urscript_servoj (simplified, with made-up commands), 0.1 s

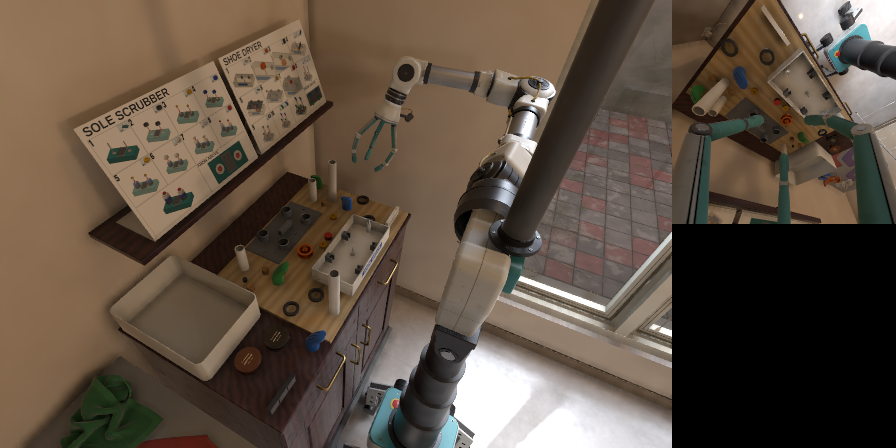R joints 36 100 -29 107 -64 78 83, 416 -388 327, 22 34 -91, -34 91 25, 71, tips 0 -42 200, 36 21 199, -36 21 199. Torso joints 496. Base. Camera 44 551 1019, 33 -64 -69, -89 -46 0
servoj([0.6325, 1.7447, -0.5083, 1.8739, -1.1110, 1.3532, 1.4532])
rq_move(152)
set_thumb([0.000, -0.042, 0.200])
set_index([0.036, 0.021, 0.199])
set_middle([-0.036, 0.021, 0.199])
set_torso([0.496])
set_base([0.000, 0.000, 0.0000])

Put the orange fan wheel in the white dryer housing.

servoj([0.7851, 1.6058, -0.6425, 1.8619, -1.1719, 1.4253, 1.3572])
set_torso([0.495])
